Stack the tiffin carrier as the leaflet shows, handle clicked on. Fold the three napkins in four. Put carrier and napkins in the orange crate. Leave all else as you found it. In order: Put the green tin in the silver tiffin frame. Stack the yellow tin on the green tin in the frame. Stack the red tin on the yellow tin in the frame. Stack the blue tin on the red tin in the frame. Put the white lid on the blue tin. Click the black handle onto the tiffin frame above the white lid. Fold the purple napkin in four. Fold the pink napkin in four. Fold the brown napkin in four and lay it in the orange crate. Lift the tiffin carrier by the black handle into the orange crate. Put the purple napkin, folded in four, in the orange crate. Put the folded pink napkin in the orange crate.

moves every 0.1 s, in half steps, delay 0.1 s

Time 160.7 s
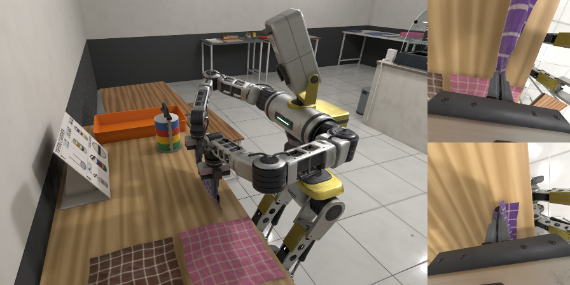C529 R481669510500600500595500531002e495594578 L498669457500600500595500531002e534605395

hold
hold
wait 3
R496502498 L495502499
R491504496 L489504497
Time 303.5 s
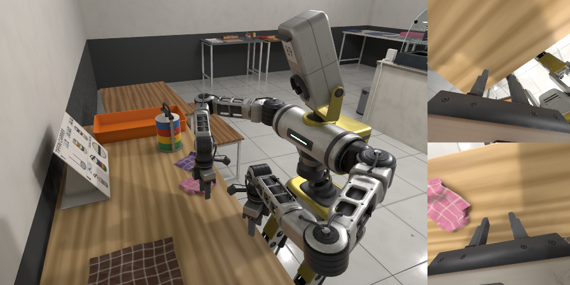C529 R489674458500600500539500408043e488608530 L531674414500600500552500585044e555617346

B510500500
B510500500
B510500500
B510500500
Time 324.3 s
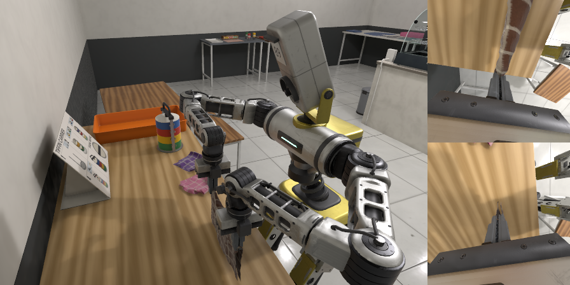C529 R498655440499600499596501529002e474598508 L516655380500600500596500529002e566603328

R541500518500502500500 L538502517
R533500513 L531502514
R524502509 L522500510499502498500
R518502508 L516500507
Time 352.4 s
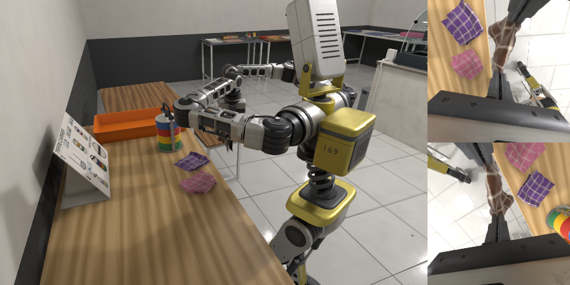C529 R518633551500600491400499496002e586583567 L518633524500600508600500504003e476588459

B500500439
B500500443
B500500448
R497500499 B500500454
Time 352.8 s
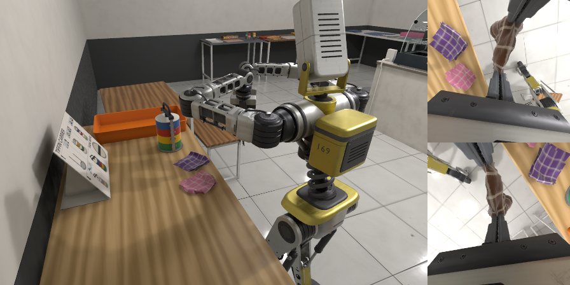C529 R536633563498600492401499514002e607583566 L532633536501600508599500486003e478588481

B500500461
L497500499 B500500467
B500500473
B500500480
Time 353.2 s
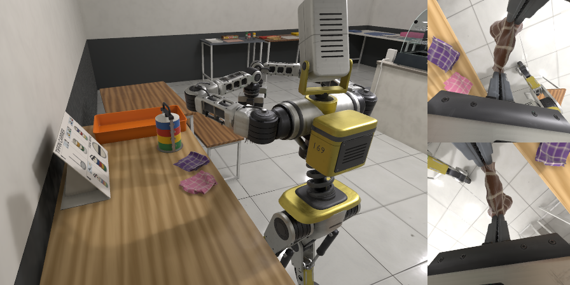C529 R547633568497600492403499524002e620583564 L540633542502600508597500476003e482588494

B500500487
R497500499 L499500498 B500500494
hold
R500500500500498500500
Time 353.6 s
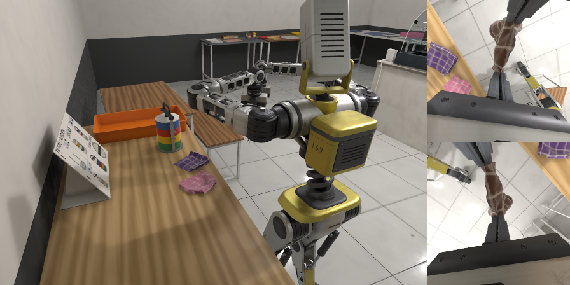C529 R552633570497600492404499529002e624583562 L544633544502600508596500472003e484588499

hold
hold
hold
hold
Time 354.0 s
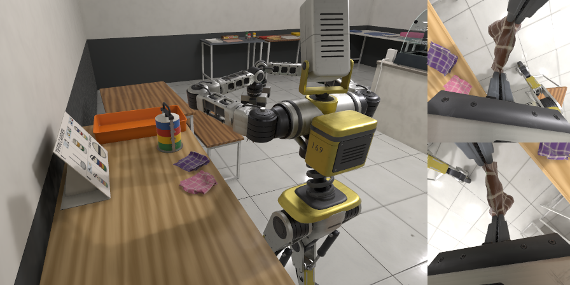C529 R551633570497600492404499527002e624583562 L544633544503600508596500472003e484588499

hold
B503500500
B508500500
B515500499
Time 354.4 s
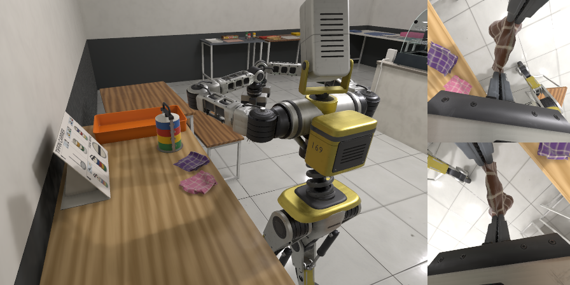C529 R551633570497600492404499528002e624583563 L543633544502600508596500472003e483588499

B521500498
B526500498
B531500498
B536500498
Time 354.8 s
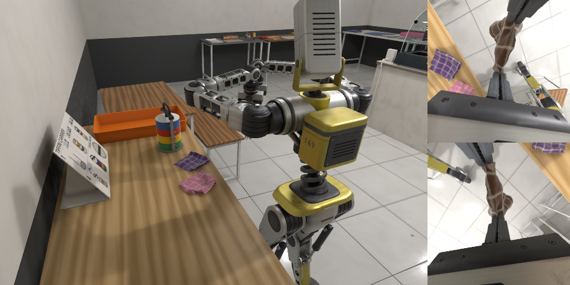C529 R548633579497600492404499528002e621583570 L540633553502600508596500471003e480588507

B542500498
B547500498
B551500497
B554500496
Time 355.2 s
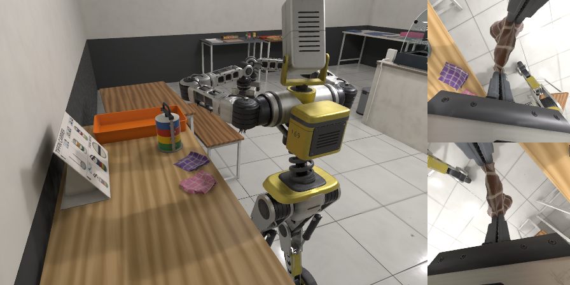C529 R541633596497600492404499529002e615583586 L533633570503600508596500471003e474588523

B558500496
B562499496
B566499496
B568500496
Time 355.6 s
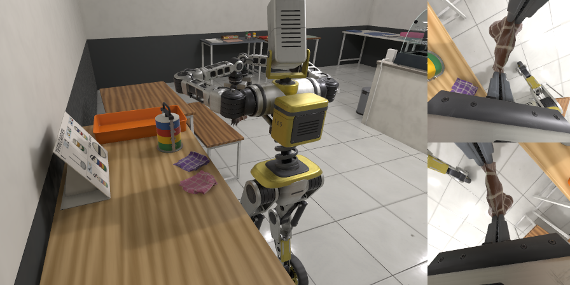C529 R533633620497600492405499530002e607583608 L525633594503600508595500469003e465588547

B571500496
B572500496
B574500496
B575500495
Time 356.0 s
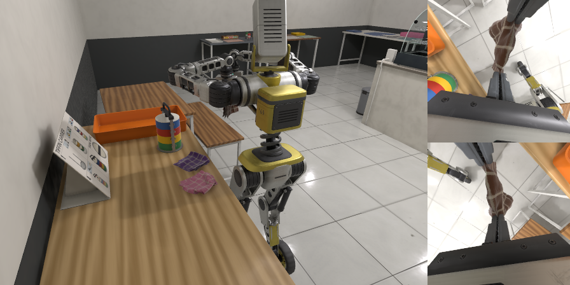C529 R524633645497600492405499531002e597583635 L516633619503600508595500468003e454588576

B576499495
B576499495
B575500496
B574500496
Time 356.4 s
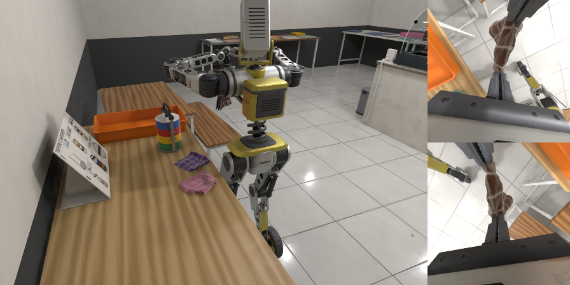C529 R513633680497600492405499532002e587583665 L504633654503600508594500467003e443588608

B573500496
B572500495
B570500495
B568500496
